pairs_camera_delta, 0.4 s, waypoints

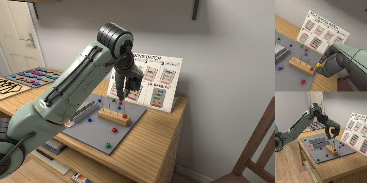R -54 14 575, -17 84 51, 45 -40 80, 5, tips 19 39 149, 21 73 150, 8 53 80, -13 50 71. Base. Camera 1208, 1 -89 -45

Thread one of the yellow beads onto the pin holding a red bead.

position x=+20 y=+1 z=+15 rotation rx=-0.1 ry=+0.2 rz=-0.2 grip=-5 thumb thumb_x=+1 thumb_y=+7 thumb_z=-2 index index_x=+0 index_y=-6 index_z=-2 middle middle_x=+0 middle_y=+0 middle_z=+0 ring ring_x=+0 ring_y=+0 ring_z=-1 | base forward=+0 left=+0 turn_left=+0.0
